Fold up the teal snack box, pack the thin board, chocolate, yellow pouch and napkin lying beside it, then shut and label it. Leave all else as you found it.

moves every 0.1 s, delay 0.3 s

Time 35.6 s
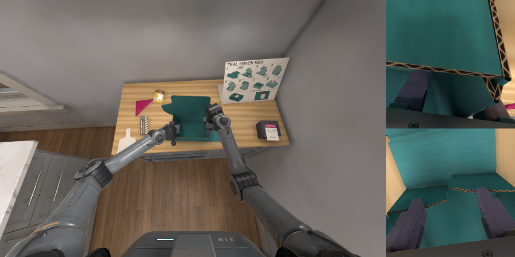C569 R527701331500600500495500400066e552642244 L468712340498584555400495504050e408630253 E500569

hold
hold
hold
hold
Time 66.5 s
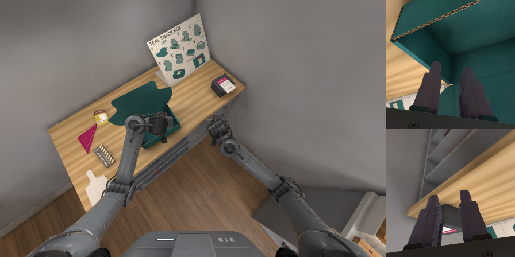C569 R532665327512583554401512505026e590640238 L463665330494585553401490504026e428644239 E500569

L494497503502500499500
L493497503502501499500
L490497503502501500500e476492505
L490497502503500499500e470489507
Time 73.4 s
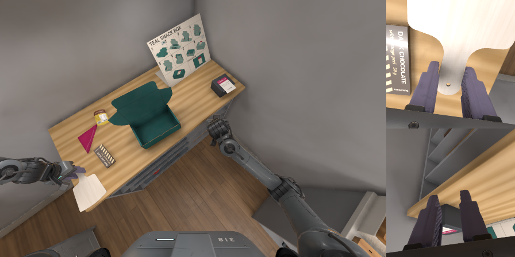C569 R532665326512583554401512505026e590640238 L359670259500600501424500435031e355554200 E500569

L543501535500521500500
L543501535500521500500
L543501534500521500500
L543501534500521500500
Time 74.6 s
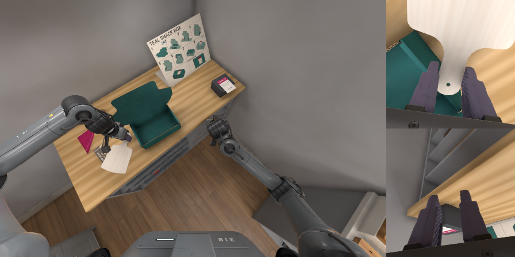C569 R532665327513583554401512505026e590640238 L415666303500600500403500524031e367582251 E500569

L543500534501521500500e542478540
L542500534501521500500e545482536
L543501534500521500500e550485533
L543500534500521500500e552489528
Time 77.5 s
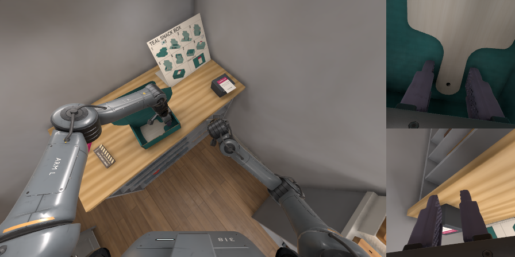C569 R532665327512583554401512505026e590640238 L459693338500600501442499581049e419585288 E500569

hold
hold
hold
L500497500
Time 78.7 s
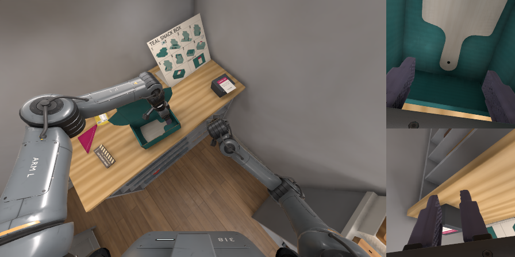C569 R532665327512583554401512505026e590640238 L459676337500600501441500581086e414574288 E500569

L451502469499472500500e453500472
L451502470500471500500e455502469
L451503470500471500500e458502466
L451503470500472499500e461500464
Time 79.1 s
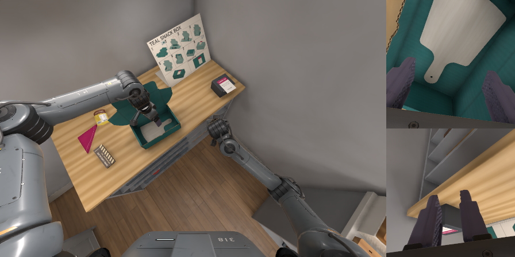C569 R532665327512583554401512505026e590640238 L442667327500600501418499557086e396570281 E500569

L451502470499472499500e463501459
L451502470499472500500e467501458
L451502470500472500500
L451502470500472500500
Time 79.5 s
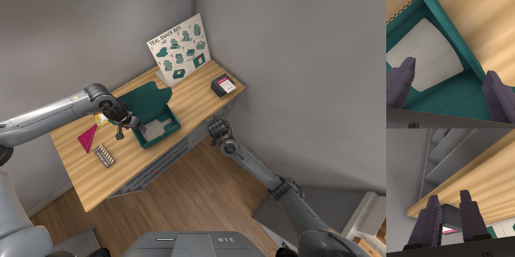C569 R532665327512583554401512505026e590640238 L420667314500600501401500516086e377570266 E500569

L451502470500471500500
L451502470499471500500
L451502470499472500500
L453504471500473500500
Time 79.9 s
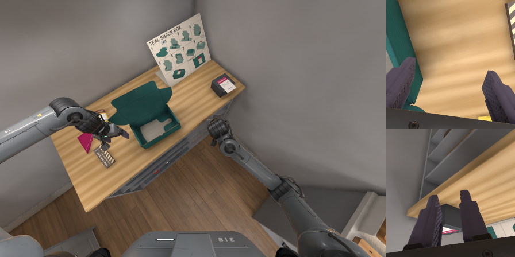C569 R532665327512583554401512505026e590640238 L398668301500600501404500472086e363570246 E500569

L460514475500477501500
L471522482500483501500
L485516491500491500500
hold
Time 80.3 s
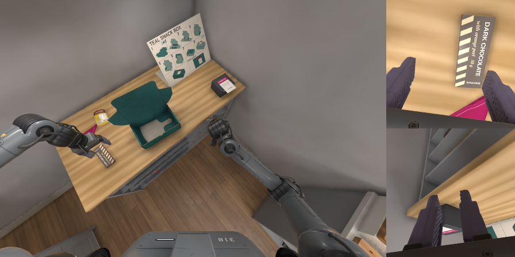C569 R532665327512583554401512505026e590640238 L379669289500600500422500438086e356570226 E500569

hold
hold
L500515500
L500530500
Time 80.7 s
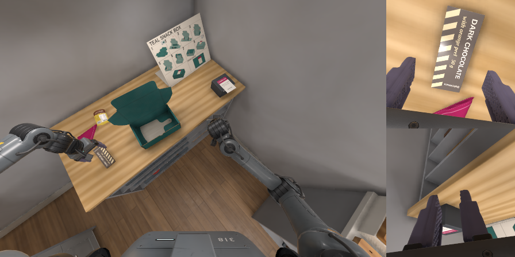C569 R532665327512583554401512505026e590640238 L371675284500600500433500426086e355571222 E500569

L500531500
L500525500
L500521500e503503512
L500518500
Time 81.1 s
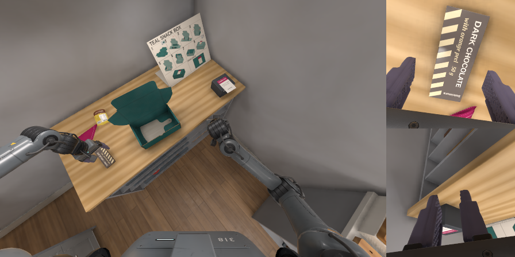C569 R532665327513583554401512505026e590640238 L371684284500600500433500426086e356572225 E500569

L500510501
hold
hold
hold
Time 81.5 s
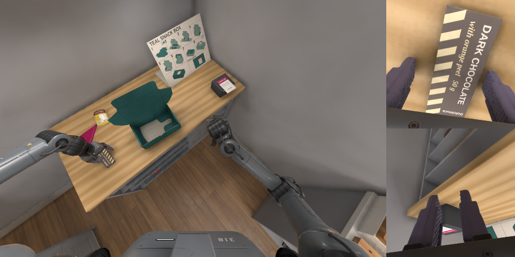C569 R532665327512583554401512505026e590640238 L371693284500600500433500426086e357575230 E500569

L500500500500500500465
hold
hold
hold
hold
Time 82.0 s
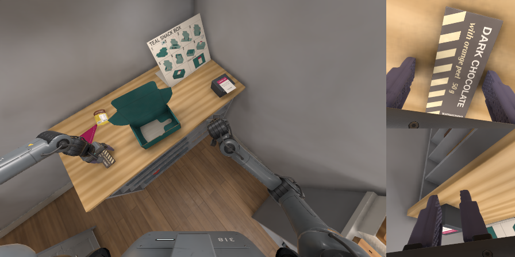C569 R532665327512583554401512505026e590640238 L371693284500600500433500426086e357575230 E500569

hold
L500497500
L500481500
L500464500
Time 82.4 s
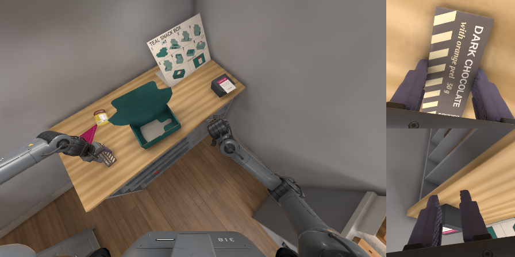C569 R532665327512583554401512505026e590640238 L371693284500600500433500426055e357575230 E500569

L499456501
L501456501500501500500
L510459506500507500500
L520465512499515500500
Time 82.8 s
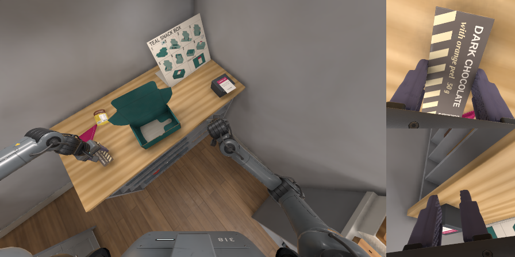C569 R532665327512583554401512505026e590640238 L371685284500600500433500426055e356572226 E500569

L531478519499523500500
L538492524499528500500
L542500525500530500500
L542501525500531500500e513500540
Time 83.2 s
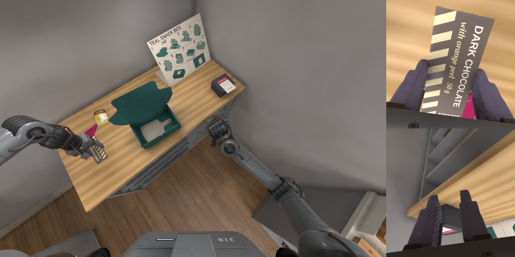C569 R532665326512583554401512505026e590640238 L377665288499600501422500438055e355569222 E500569

L541501524500531500500e515499539
L541501525500530500500e518499540
L541501524500530500500
L541500526501531499500
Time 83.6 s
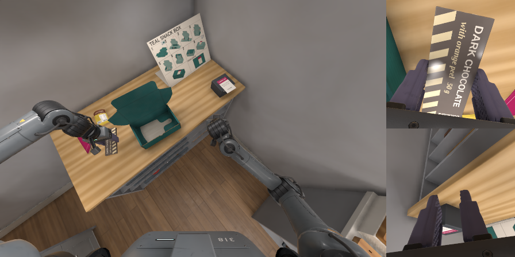C569 R532665327513583554401512505026e590640238 L395665299499600500402499480055e360570238 E500569

L541501525500531499500
L541501524500530500500
L541501524500530500500
L541501524500530500500
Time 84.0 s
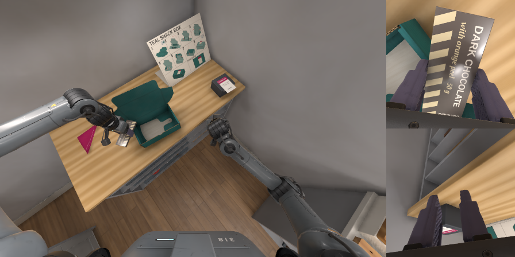C569 R532664327513583554401512505026e590640238 L414665310500600501404500528055e369569255 E500569

L541501525501530500500e535495532
L538501523501529500500e535494529
L523500514500518500500e522500517
L507500504e507500505
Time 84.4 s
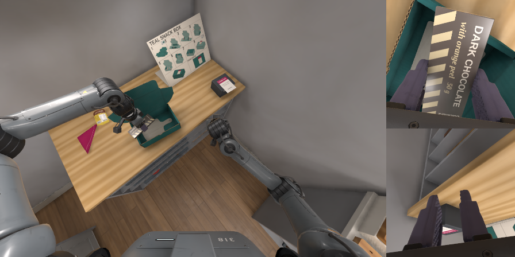C569 R532665327513583554401512505026e590640238 L432666321500600500427500569055e382570271 E500569

Le500500501
hold
L500503500
L501519501500503500500
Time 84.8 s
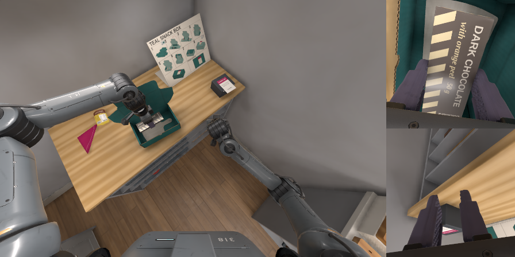C569 R532665326512583554401512505026e590640238 L441666326500600500444500583055e392569278 E500569

L500536502500505500500
L501543501
L500542500501501500500
L500535500
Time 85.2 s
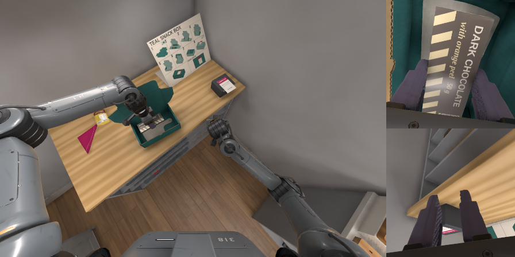C569 R532665327512583554401512505026e590640238 L441672326500600500446500584055e393571279 E500569

L500526500
L500514500
hold
hold
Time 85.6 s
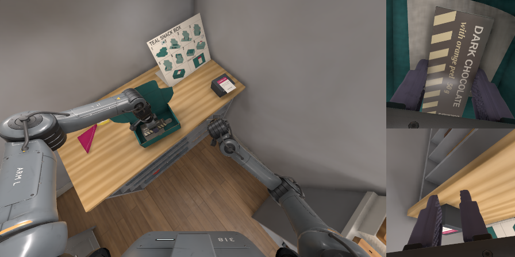C569 R532665327513583554401512505026e590640238 L441689326500600500448500585055e397581280 E500569

hold
hold
L500500500500500500538
hold
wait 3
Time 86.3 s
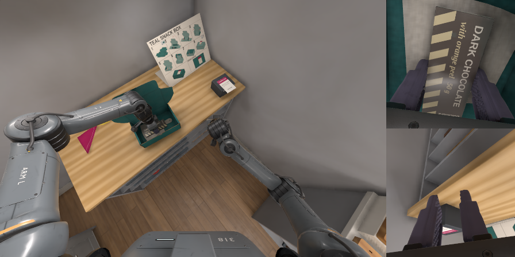C569 R532665327512583554401512505026e590640238 L441691326500600501448500585055e398583280 E500569

hold
hold
hold
L500490500e498491501
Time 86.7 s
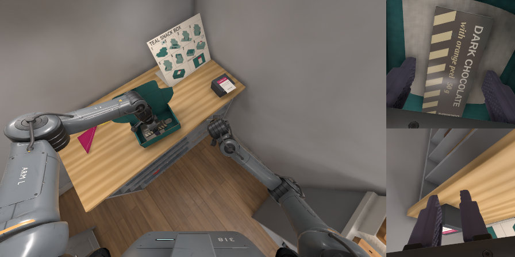C569 R532665327512583554401512505026e590640238 L441691326500600501448500585092e398583280 E500569

L500472500e494482500
L499460501e491478499
L499458500e490476497
L494462493500498500500e485480493
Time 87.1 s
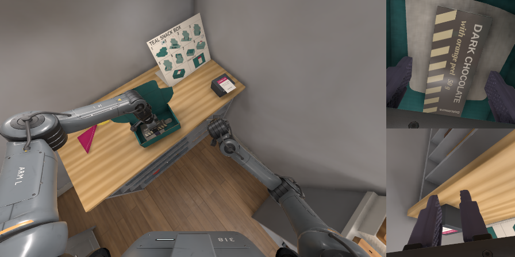C569 R532665326512583554401512505026e590640238 L441690326500600501448500585093e397581280 E500569

L483467484501495499500
L471479472502492499500
L462491464503490499500
L458499462503488499500
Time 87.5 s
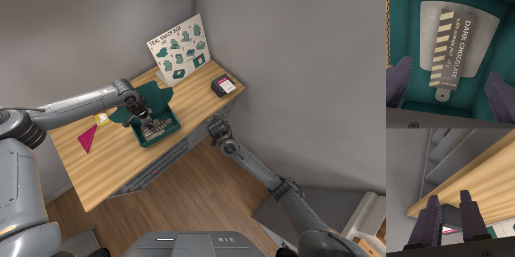C569 R532665327512583554401512505026e590640238 L439670324500600502446499584093e392571278 E500569

L455501463504485499500
L452501467505482498500
L449500472506479498500e468498440
L446500477506477498500e474497439
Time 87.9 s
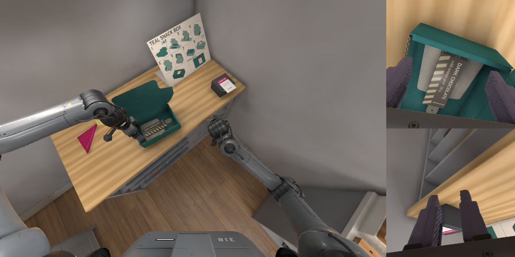C569 R532665327512583554401512505026e590640238 L422666309501600507432496574093e373569261 E500569

L445500482507475498500
L445501493508473498500
L446501509509472498500
L451501526508474498500
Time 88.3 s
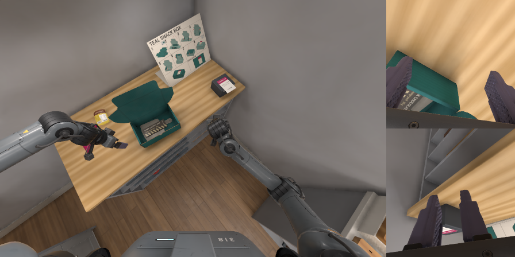C569 R532665326512583554401512505026e590640238 L401666298501599516414493551093e358569235 E500569

L459502539507476498500
L466502548507478498500
L470502552507479498500
L472502554506480499500e511502540
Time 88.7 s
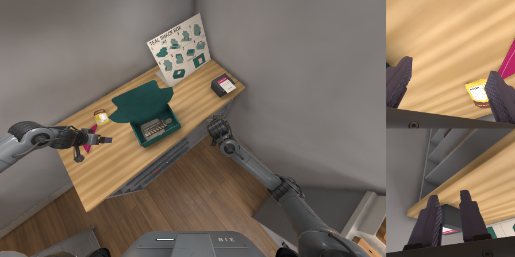C569 R532665326512583554401512505026e590640238 L378667301495596527401492511093e355569221 E500569

L473502555506481499500e514502541
L476507550506483499500e517506541
L481519539505486499500
L488521525503491500500
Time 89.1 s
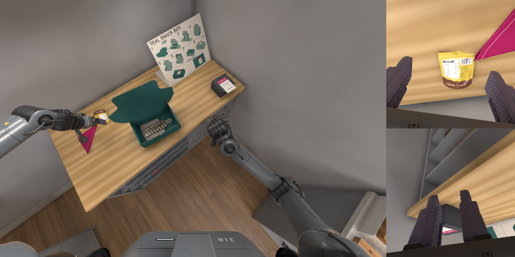C569 R532665326513583554401512505026e590640238 L362668327487593534404496473093e358571235 E500569

L496511510
hold
hold
hold
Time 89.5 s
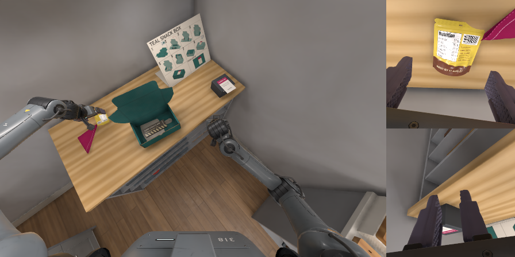C569 R532665327513583554401512505026e590640238 L354675341482591536410500456093e366575250 E500569

L497516506500502500500
L493530511500504500500
L494531511
L496525510
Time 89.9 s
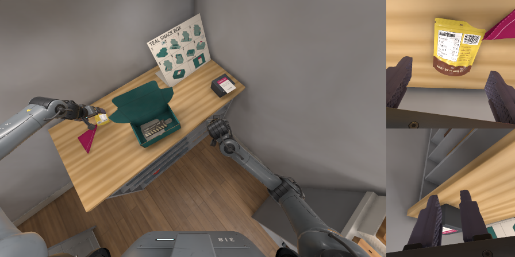C569 R532665327512583554401512505026e590640238 L354675342482591537410500457093e366575250 E500569

L496522509
L496519508
L498511504
L500503501
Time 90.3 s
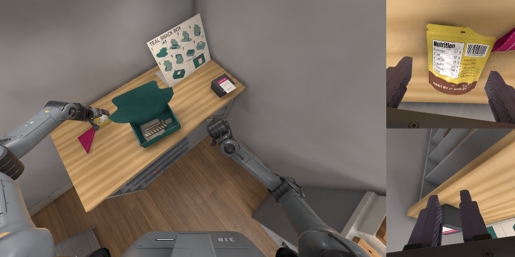C569 R532665327513583554401512505026e590640238 L351688347483591537409500459093e372583258 E500569

hold
hold
L501500500500500500460
L500500500500500500460
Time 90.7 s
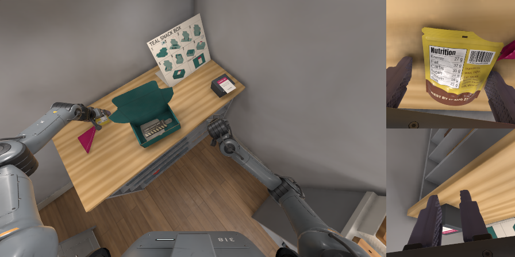C569 R532665327512583554401512505026e590640238 L350692348483591537409500459093e376587261 E500569

L500500500500500500460
L500500500
hold
L500500500500500500460
L500500500500500500490
